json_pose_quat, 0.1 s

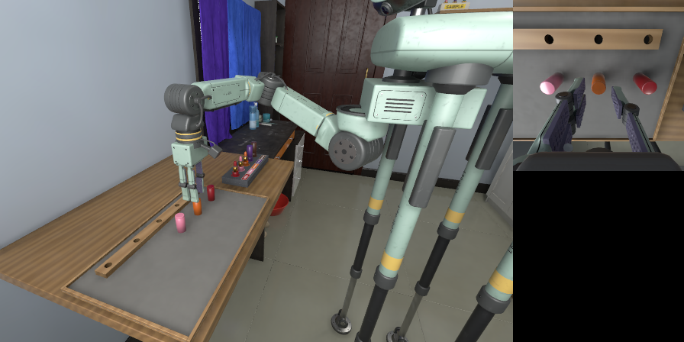R 636 180 82, 0 0 -100, -4 -100 0, 38. Base. Camera 313 681 419, 25 -87 -43, -96 -29 1
{"arm": {"position": [0.636, 0.180, 0.082], "rotation": [0.000, -1.000, 0.022, 0.000], "gripper": 0.038}, "base": [0.000, 0.000, 0.000]}

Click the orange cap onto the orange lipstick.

{"arm": {"position": [0.636, 0.179, 0.068], "rotation": [0.000, -1.000, 0.021, 0.001]}}
